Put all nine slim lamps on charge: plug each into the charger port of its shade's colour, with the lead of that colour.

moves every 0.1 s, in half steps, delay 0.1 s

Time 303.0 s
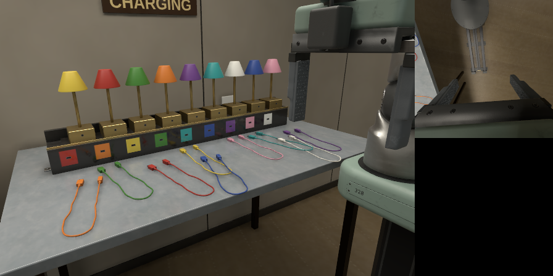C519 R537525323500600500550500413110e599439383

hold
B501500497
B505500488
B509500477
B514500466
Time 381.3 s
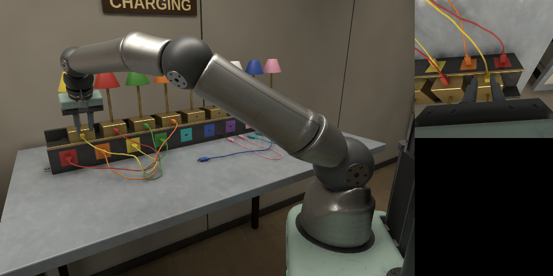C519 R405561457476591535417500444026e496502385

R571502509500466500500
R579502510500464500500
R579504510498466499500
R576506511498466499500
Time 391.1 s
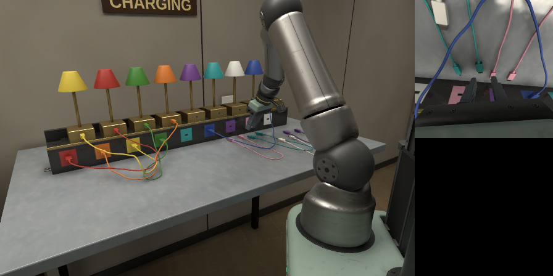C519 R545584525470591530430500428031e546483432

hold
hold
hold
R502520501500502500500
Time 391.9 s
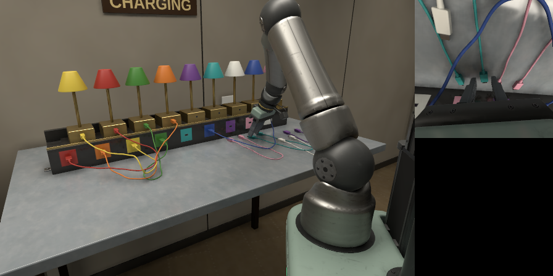C519 R545592525470591530430500429031e546486436

hold
hold
R500500500500502500469
hold
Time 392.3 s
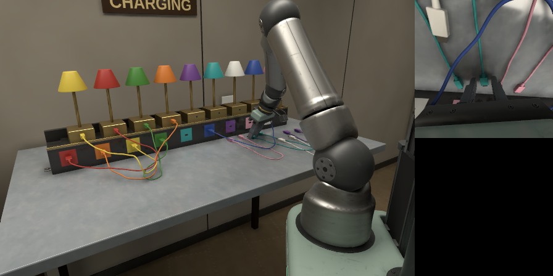C519 R546593525470591530429500429019e546487437

hold
hold
R498496499
R493476496
R482454490
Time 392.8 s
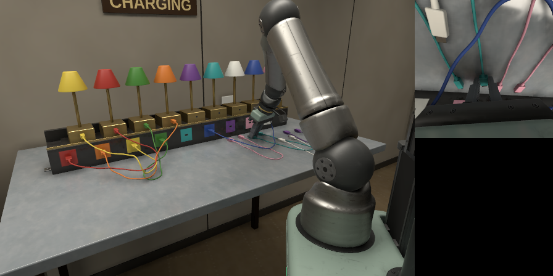C519 R545593525470591530429500429017e546486436

R452454476500504500500
R424464462498510499500
R411470456498512499500e465478437
R409472455500512500500e466482438
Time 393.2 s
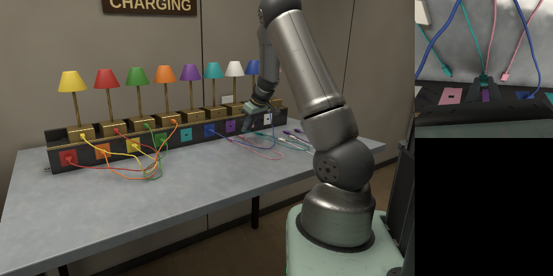C519 R535584520471591531427500432017e543481427

R408476454500512500500
R408478454500512500500
R408486454500510500500
R408494454500510500500
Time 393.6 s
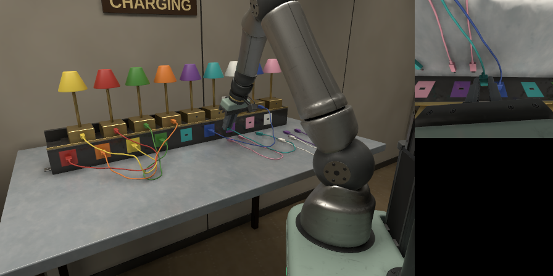C519 R515578510475591533421500439017e536478413

R405506454500510500500
R406514455500512500500
R418518460499512502500
R430518468500510500500e453520469
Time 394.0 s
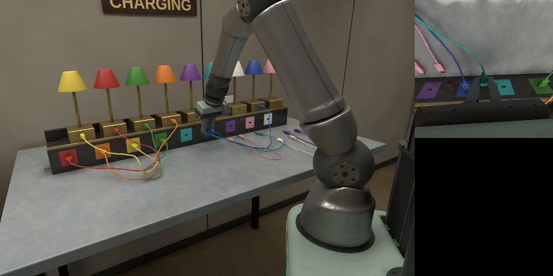C519 R492579499478591536415500447017e525480402

R450516488e459522486
R468514504e472518502
R486508509500500503500
R495502503
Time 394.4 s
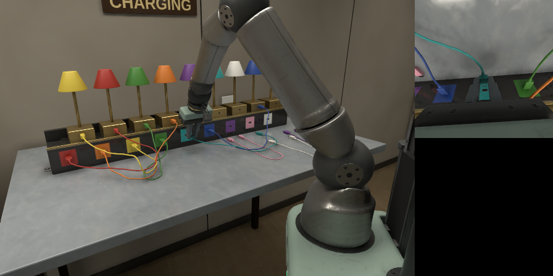C519 R482583497479591536414500450017e519484401

hold
hold
R499500510
R496500520
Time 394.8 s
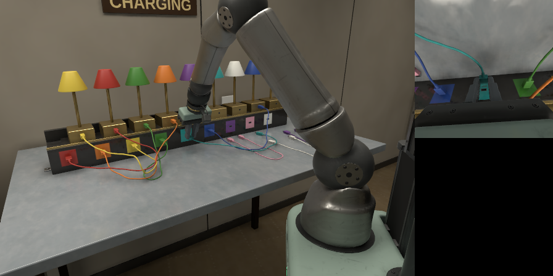C519 R482583497478590537414500450017e519484402

R493500520
R491498516
R491498516
R491500516
